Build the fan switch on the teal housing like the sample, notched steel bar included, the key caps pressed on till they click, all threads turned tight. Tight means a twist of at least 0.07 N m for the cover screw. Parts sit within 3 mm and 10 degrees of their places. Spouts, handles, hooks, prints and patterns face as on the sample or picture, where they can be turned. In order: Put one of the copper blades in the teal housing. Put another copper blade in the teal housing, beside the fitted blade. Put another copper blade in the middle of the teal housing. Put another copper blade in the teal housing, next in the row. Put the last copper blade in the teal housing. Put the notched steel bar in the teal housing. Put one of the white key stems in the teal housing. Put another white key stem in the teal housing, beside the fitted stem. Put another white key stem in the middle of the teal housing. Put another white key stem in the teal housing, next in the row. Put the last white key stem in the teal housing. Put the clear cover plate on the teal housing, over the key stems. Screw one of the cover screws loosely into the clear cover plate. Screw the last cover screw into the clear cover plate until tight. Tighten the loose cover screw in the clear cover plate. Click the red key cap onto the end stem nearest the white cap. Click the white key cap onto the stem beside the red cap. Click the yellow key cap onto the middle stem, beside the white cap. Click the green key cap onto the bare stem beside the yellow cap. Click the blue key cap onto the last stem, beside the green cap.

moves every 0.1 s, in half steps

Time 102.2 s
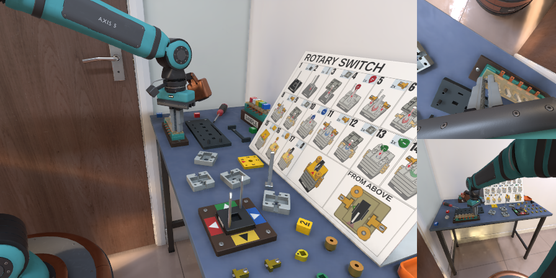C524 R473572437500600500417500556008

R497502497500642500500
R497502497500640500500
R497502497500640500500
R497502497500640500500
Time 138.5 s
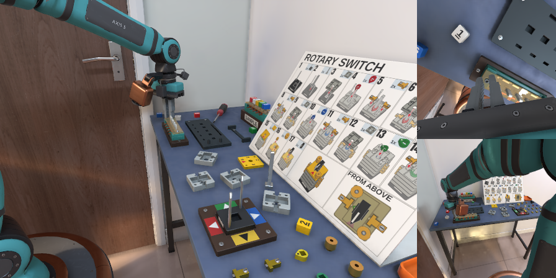C524 R462572471500600500587500450012

hold
hold
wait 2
R499500499500468500500
R499500499500434500500
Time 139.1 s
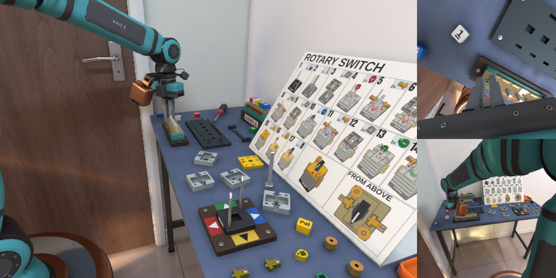C524 R462572471500600500588500452012

R499500499500398500500
R497500497500378500500
R497500497500366500500
R497500497500360500500
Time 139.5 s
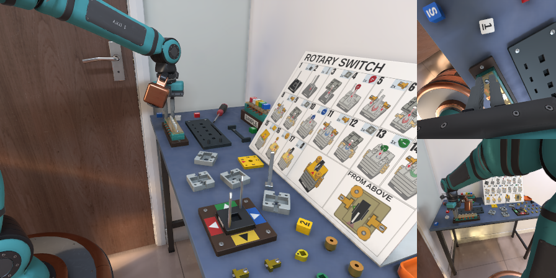C524 R462572471500600500599500512012

R499500499500358500500
R499500499500358500500
R499500499500358500500
R497500500500360500500
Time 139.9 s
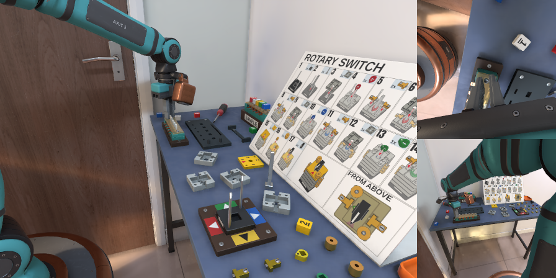C524 R462572471500600500561500579012

R497500500501360499500
R497500500501360501500
R497500497501360501500
R497500497500360500500
